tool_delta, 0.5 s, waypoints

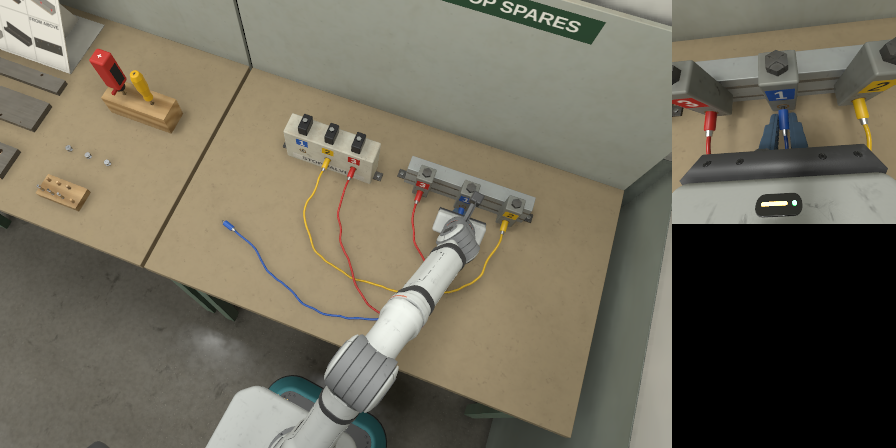R 300 1183 474, 24 76 60, 93 0 -37, 14. Camera 1250, 0 93 36, 100 0 0

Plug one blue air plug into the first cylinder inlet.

R514500512500503500487
